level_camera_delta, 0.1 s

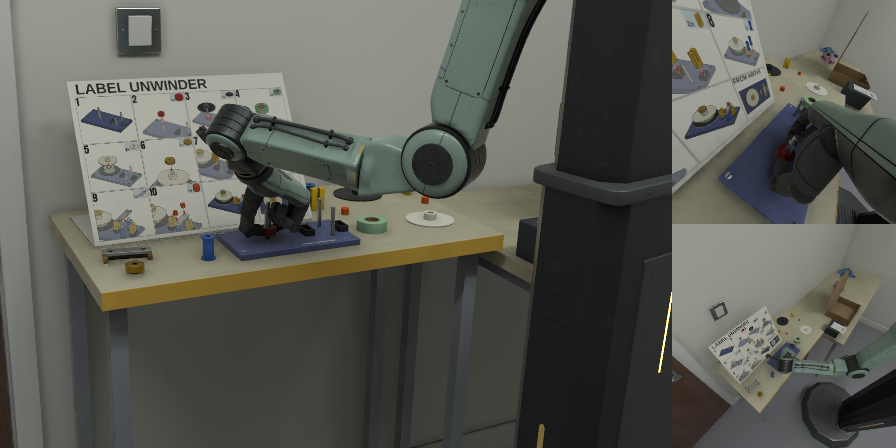R -103 502 1483, -18 96 24, 80 0 61, 13, tips 23 34 129, 24 76 131, 9 54 76, -14 52 67. Base. Camera 1372, 1 31 95, 100 -4 0

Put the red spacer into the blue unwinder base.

R500509500500500500487t501509496i502488495m500500500r500500500 B500500500
